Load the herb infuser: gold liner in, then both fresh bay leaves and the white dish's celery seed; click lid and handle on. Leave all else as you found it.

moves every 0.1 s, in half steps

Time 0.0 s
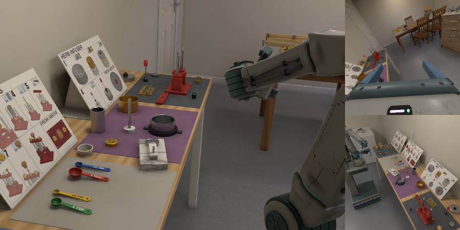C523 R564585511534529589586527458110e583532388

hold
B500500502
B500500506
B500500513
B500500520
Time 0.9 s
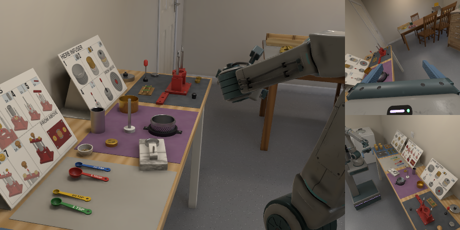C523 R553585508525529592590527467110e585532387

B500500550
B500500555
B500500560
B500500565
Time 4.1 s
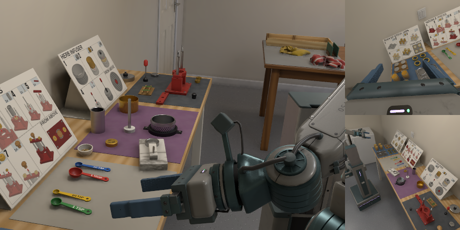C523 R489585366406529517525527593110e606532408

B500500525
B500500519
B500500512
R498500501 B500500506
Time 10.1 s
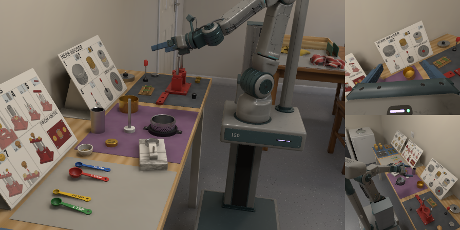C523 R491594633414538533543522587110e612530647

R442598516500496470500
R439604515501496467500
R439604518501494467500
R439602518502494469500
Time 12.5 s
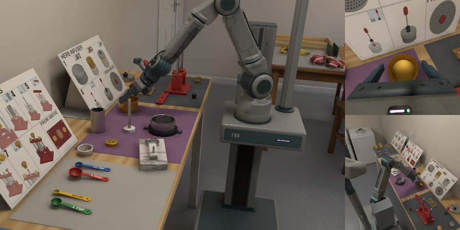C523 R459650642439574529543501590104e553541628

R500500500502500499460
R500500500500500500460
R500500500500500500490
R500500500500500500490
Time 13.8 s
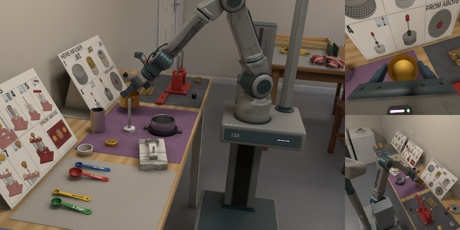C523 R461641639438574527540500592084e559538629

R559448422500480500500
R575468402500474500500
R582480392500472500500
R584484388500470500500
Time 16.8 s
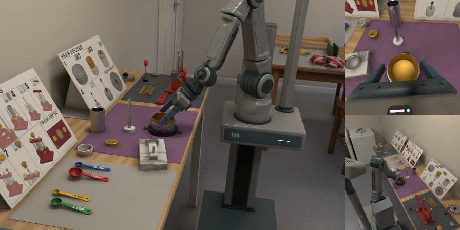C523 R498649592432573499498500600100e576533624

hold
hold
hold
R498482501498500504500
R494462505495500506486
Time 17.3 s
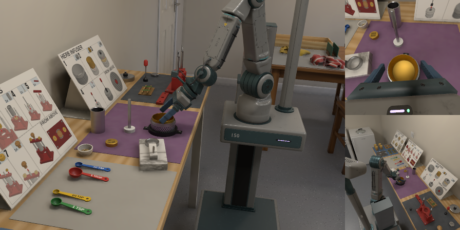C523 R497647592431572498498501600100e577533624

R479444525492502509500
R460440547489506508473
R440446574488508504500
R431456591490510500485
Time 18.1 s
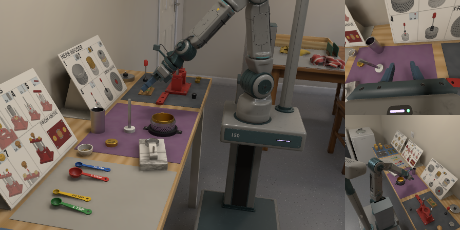C523 R477631626430572497507512599043e583530636

R467494627500506490500
R474500626500504490500
R485508628500504487500
R494514629502502486500
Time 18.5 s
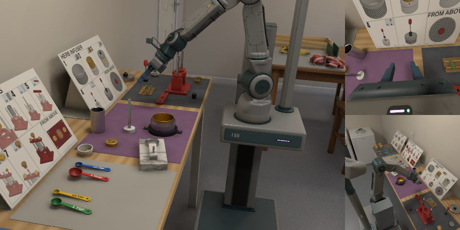C523 R472632651437577498511511599043e578531639

R502522628504502482500
R510530627505502479500
R516536625504500475500
R523536622505500474500
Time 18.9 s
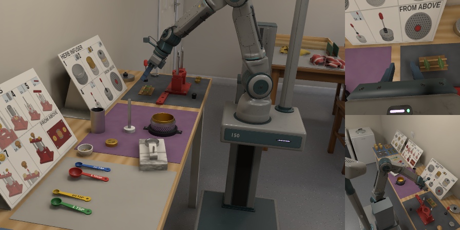C523 R474638677449586500512507599043e567534642

R526536613507500472500
R526534595505498474500
R520526570505498479500
R514518546504500485500
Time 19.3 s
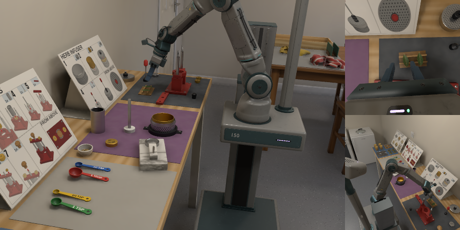C523 R479644695464593503512501599043e556539645

R508508521
R503502508
hold
hold
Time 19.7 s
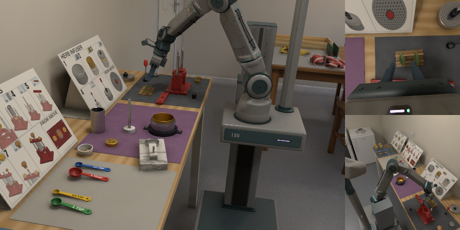C523 R479645697466594504512501599043e553540646

R497512500501500502497
R493526500502500503496
R488544501501500504500
R484552502500500507500
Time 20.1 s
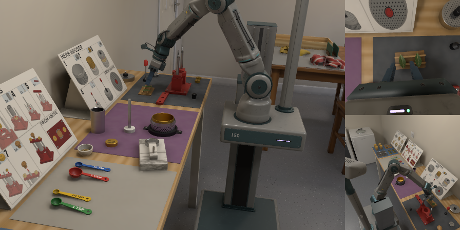C523 R478651697464593504512500599039e551541647

R484552502
R486544501501500504500
R487532500
R493524500
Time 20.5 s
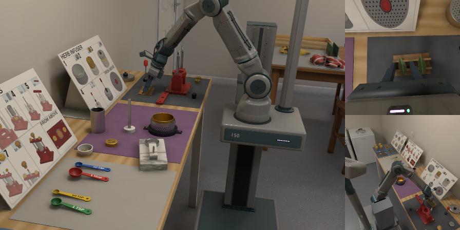C523 R475659697461592505512500599039e546545651

R496512501
hold
hold
R500500500500500500481
hold
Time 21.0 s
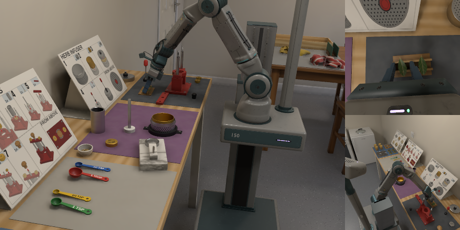C523 R474660697461592505512500599027e545546651

hold
hold
hold
hold
R499480498
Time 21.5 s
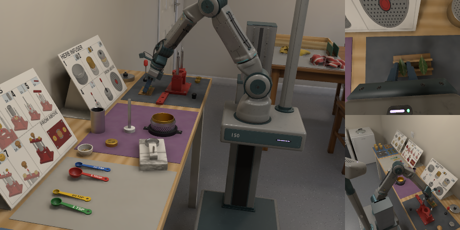C523 R475660697461592505512500599022e545546651

R501462492500498500500
R507448462500490500500
R515450429500482500500
R520462396500472500500
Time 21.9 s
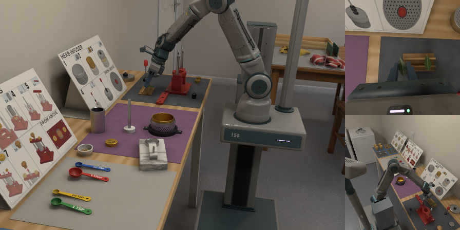C523 R476650688461592501504500600022e552541646

R523480373500466500500
R526492364500464500500
R528494363500464500500
R528492363500462500500
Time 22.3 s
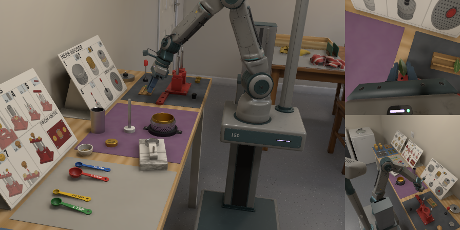C523 R482648660461592492478499598022e563535640

R528492363499462498500
R528492363499462498500
R528492363499462498500
R528492363500464500500
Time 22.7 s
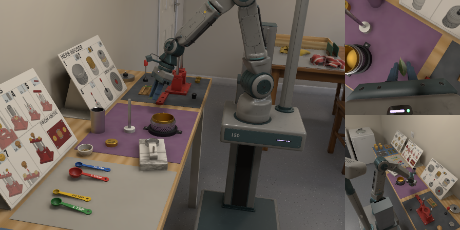C523 R488646632466592482453500588022e572533635

R528490363500464500500
R531492363500462500500
R530492366499462498500
R527492375497466500500
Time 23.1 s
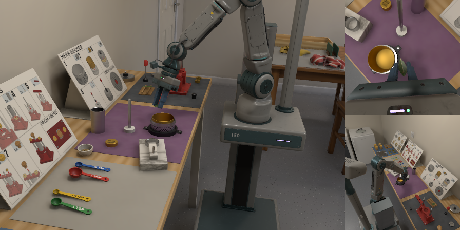C523 R494645605472592474432500573022e575532631

R522492389497472500500
R517494418500478500500
R512496446500486500500
R507498475
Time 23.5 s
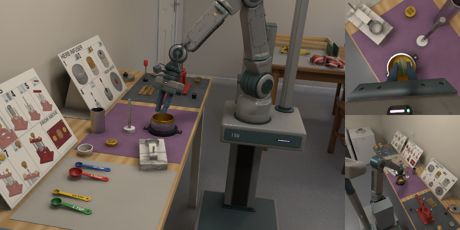C523 R497644590475592470423500564022e576532628

R503498490
hold
R500500500500498500500
hold
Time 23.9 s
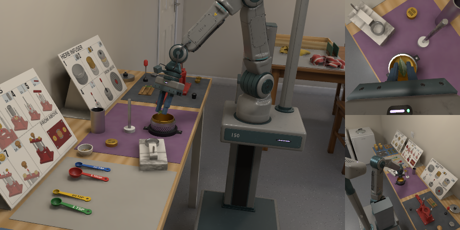C523 R497644589475592470422500563022e576532628

hold
R499514498e487502502
R499532498
R497552500
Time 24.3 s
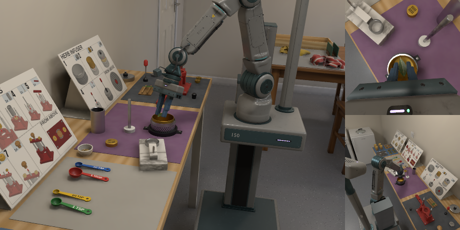C523 R497648589475592470422500563022e573533628

R500560497
R502558499
R500548500500500500497
R498534501
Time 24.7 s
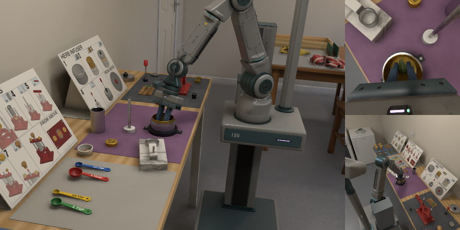C523 R497659589476592470422500563022e565536625

R500522500500500500507
hold
R500506500
hold
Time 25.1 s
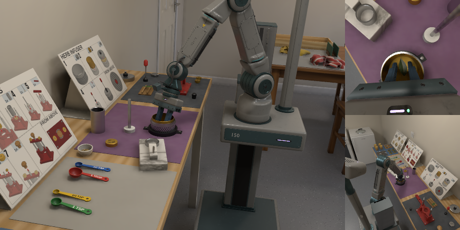C523 R497660589476592470422500563029e562537625

hold
hold
R500484500
R500462500
R500428500
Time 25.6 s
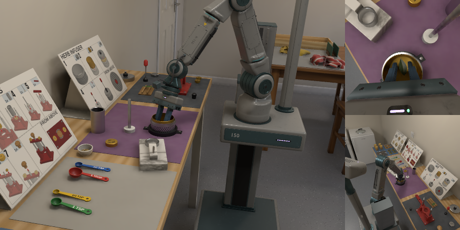C523 R497657589476592470422500563029e565536625

R499408508500502500500
R493414545500510500500
R489440586500520500503
R484472616500528497500
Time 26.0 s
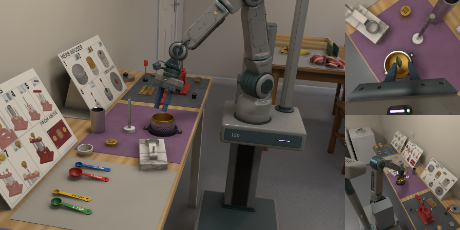C523 R496641597473592471427500568032e578531631

R482494627500530497500
R482506633500532497500
R481508636502532499503
R481506636502532499500
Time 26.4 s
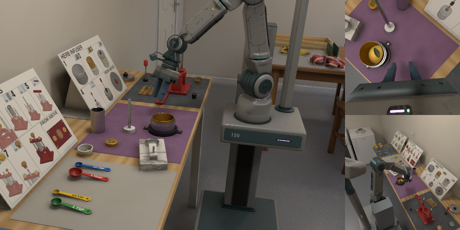C523 R492641624469592478443501582035e579531636

R483506635502532499500
R483506635502534499500
R483506635502534499503
R483506635503532498500e461510519
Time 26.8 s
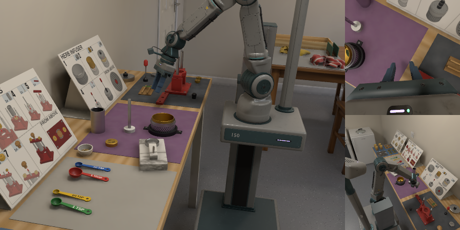C523 R489642651466593486464501593038e573532638

R483506635503532498500
R483506635502534499500
R484506633502532499503
R484506633502532499500
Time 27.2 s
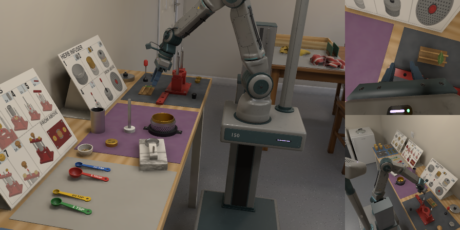C523 R485643679465594494486501599041e564535643

R484504633502532499500
R486504622502530499500
R487504607502524499500
R491504579502518499500
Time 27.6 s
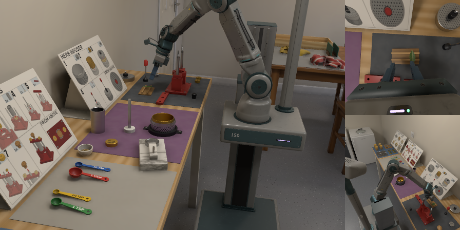C523 R482644704466594502506500600041e552541648

R492502550500512500500
R496500525
hold
hold
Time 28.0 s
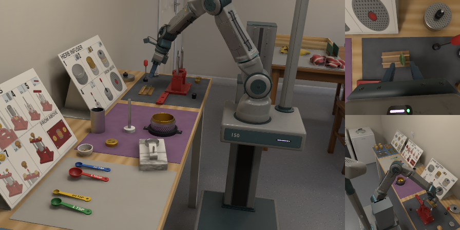C523 R481645711466594503512501599041e548543651

hold
hold
R497512500e499502506
R493526500501502502497e490508510
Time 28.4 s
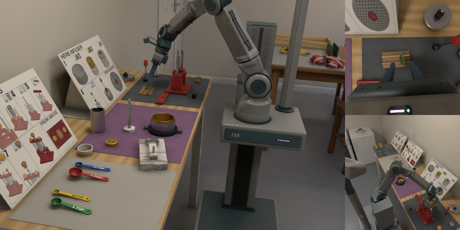C523 R481645710466594504512500599041e548543651

R488542501e480514513
R483550500e471520514
R484550502
R486544501
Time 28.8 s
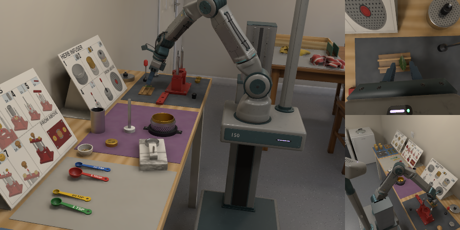C523 R478655711466594504512500599038e543547654

R488532501
R493524500
R496512501
hold
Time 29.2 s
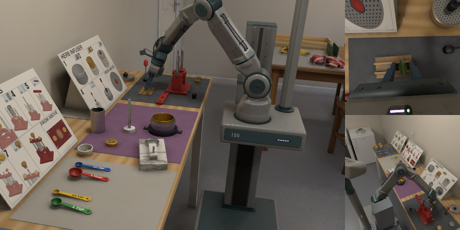C523 R476660711466594504513500599038e540550656

hold
R500500500500500500482
hold
hold
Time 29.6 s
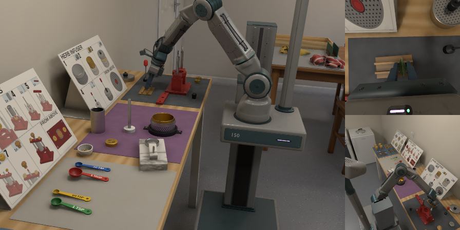C523 R476660711465594504513500599022e540550656

hold
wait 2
R500496500
R500480500
R501462492
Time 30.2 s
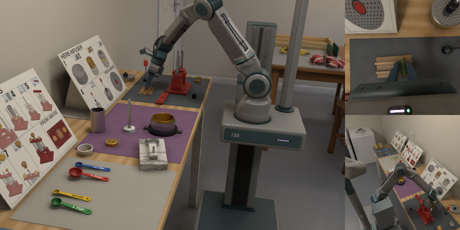C523 R476658711465594504513500599021e541549655

R505450464500492500500
R512450429500484500500
R517464395500476500500
R520480373500470500500
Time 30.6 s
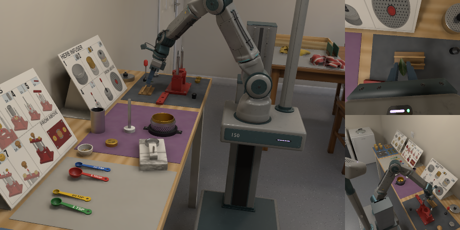C523 R479649695465594500500500600021e549542648

R521492363500468500500
R522494362500466500500
R523494363499466498500
R523492363499466498500e555478480
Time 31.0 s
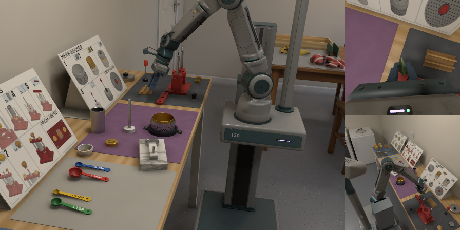C523 R483648667466594492477500597021e561536640

R522492362499468498500
R523492363500468500500
R523492363499466498500
R523492363497466500500
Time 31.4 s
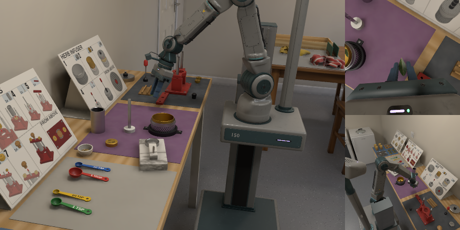C523 R488646639469594485455500589021e571533636

R523492363497466500500
R523492363500466500500
R523492363500468500500
R522492365500468500500
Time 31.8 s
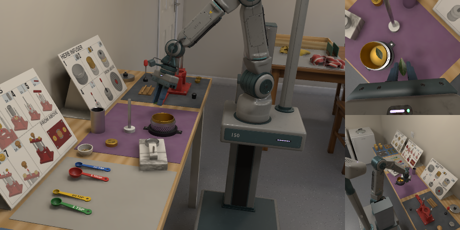C523 R493644612473594478435500576021e575532632

R522492375498470501500
R520492389497474500500
R515494419499480498500
R511496447500486500500
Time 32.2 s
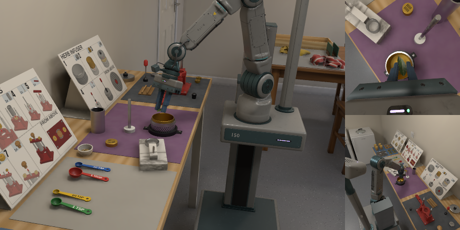C523 R497643591478594474423500564021e575532628

R505500474
hold
hold
hold
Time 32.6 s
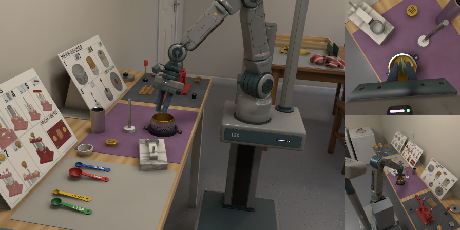C523 R497643589478594473422500563021e575532627

R500498500
R500502500
R499514498
R499532498
R498548497
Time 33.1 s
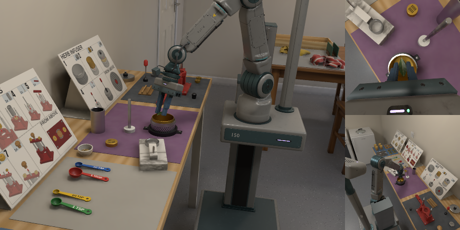C523 R497646589478594473422500563021e573533626

R499560498
R502558499e458516491
R500548500
R500532500
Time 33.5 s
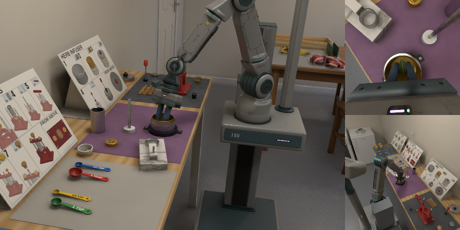C523 R497657589478594473422500563021e565536623

R500522500500500500508
hold
R500504500
hold
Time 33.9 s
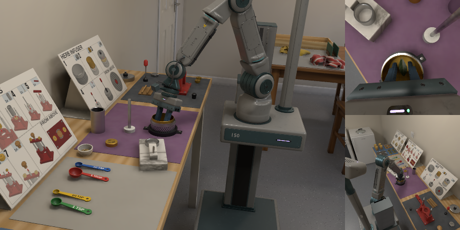C523 R497660589478594473422500563029e563537623

hold
hold
R500482500
R500460500498500501500
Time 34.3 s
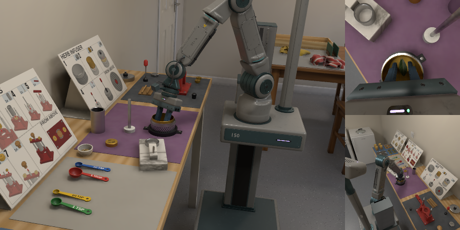C523 R497659589478594473423500563029e564537623

R499426498494500509500
R497406490487502517521
R491410454479504523500
R484432415475506523528
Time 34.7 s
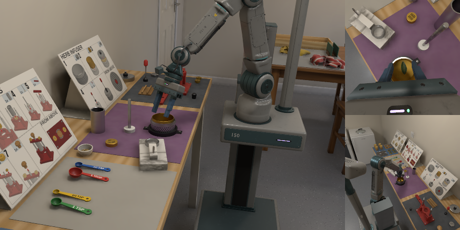C523 R496642585468588466423497564050e576532629

R470464385477512522500
R458484377479518518506
R441494380482524516500
R422496391484530515500
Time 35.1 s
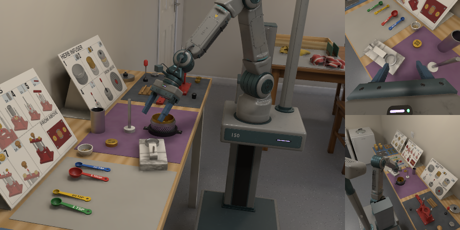C523 R488638562452577458432498573075e572534622

R404502407485536516500
R391510424485542516500
R380524445489546518500
R377532459494548519500
